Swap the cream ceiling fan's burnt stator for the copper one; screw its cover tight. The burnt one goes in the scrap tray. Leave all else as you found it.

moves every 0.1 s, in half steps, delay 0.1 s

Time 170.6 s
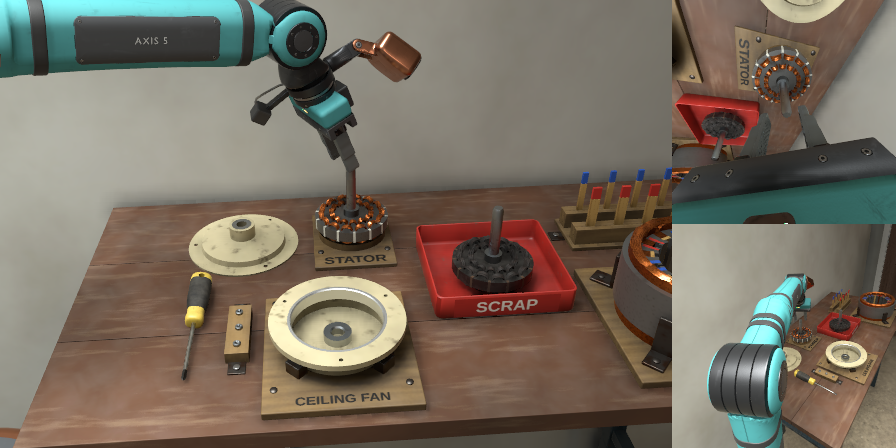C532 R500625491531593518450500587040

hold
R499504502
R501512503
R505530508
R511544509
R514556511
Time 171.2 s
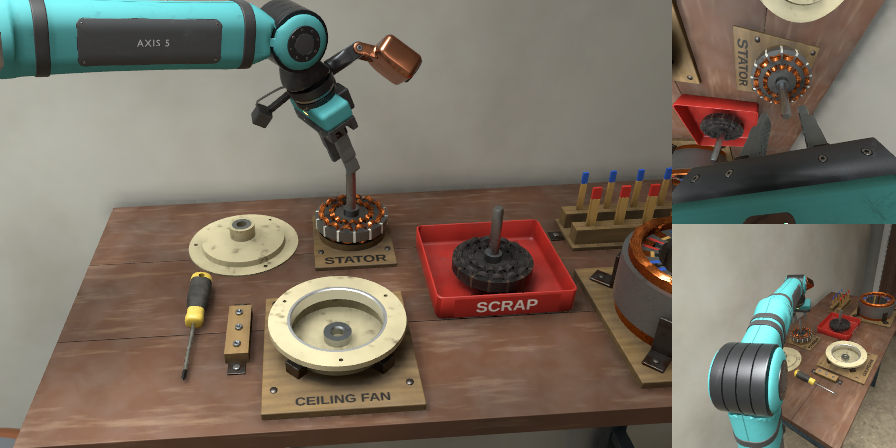C532 R501627492531593518450500587040

R516558513
R513548509
R510536506
R505522503
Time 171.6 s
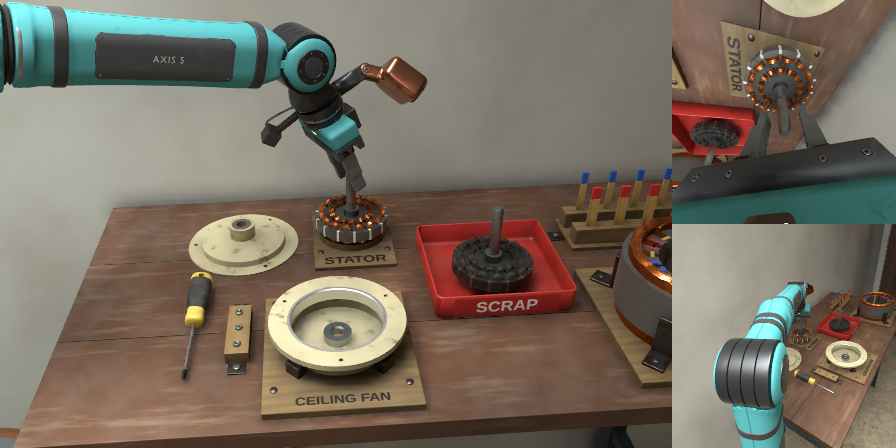C532 R504636494531593518450500587040

R502514501
hold
hold
hold
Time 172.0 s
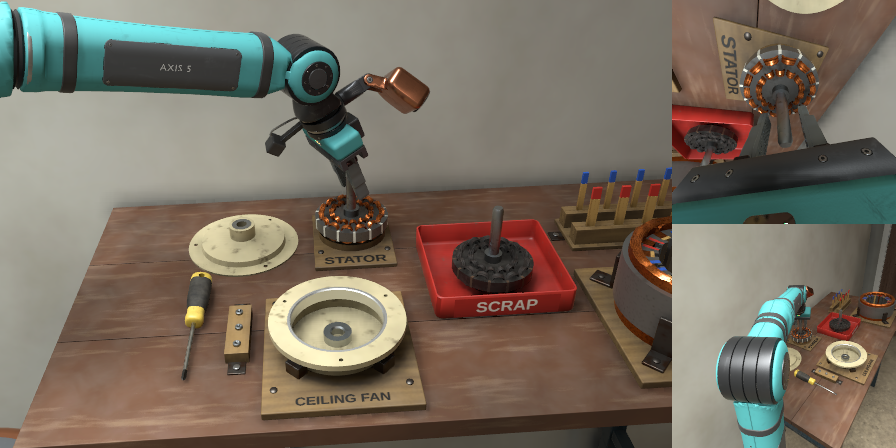C532 R504639494531593518450500587040

R498496499501500498460
hold
hold
hold
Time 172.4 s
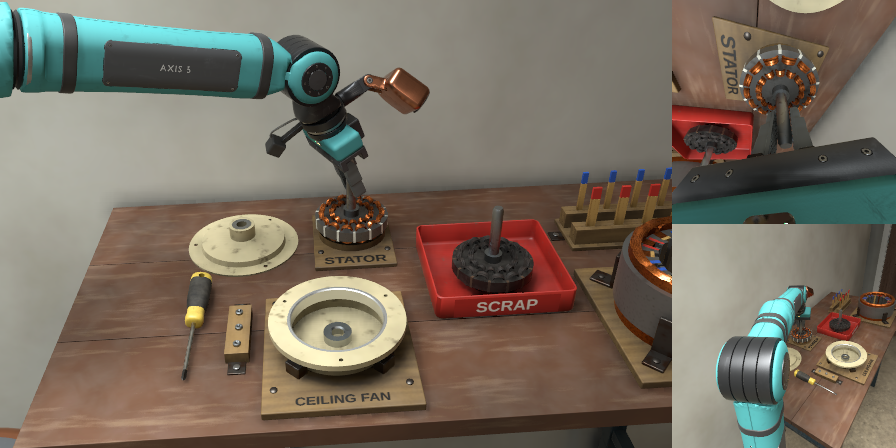C532 R505639494531593518450500587016

R498496499500500500500
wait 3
R498492499
R498488499
R498474499
R497460501
R496440500
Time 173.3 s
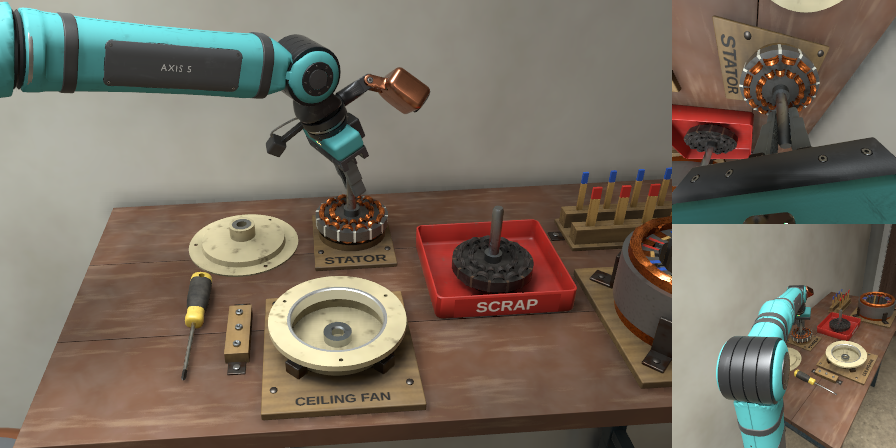C532 R505639494531593518450500587016

R495428497
R493426488501502498500
R495438475501506498500
R492446450500510500500
